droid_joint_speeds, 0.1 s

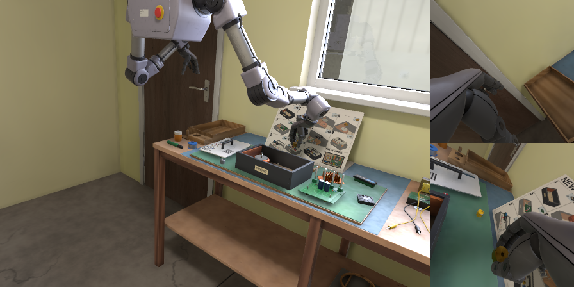R joints 10 26 76 60 -72 -70, 464 -379 104, 0 -1 -100, 55 84 -1, 24, tips 14 27 124, 22 65 125, 5 66 125, -12 41 59, -27 38 54. L joints 3 19 133 16 -97 13, 440 320 353, 0 0 -100, -100 0 0, 96, tips 15 12 123, 26 -105 124, 5 -106 125, -16 -106 122, -40 -102 103. Torso joints 656. Base. Camera -809 -943 536, 73 60 -32, 65 -75 7

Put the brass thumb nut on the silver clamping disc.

[0.44, -0.06, -0.49, 0.01, -0.84, -1.14, 0.90, 0.013, 0.004, -0.008, 0.000, 0.000, 0.000, 0.000, 0.000, 0.000, 0.000, 0.000, 0.000, -0.001, 0.003, -0.011, 0.00, 0.00, 0.00, 0.00, 0.00, 0.00, 0.00, 0.000, 0.000, 0.000, 0.000, 0.000, 0.000, 0.000, 0.000, 0.000, 0.000, 0.000, 0.000, 0.000, 0.000, 0.000, 0.000, 0.000, 0.000, 0.00]
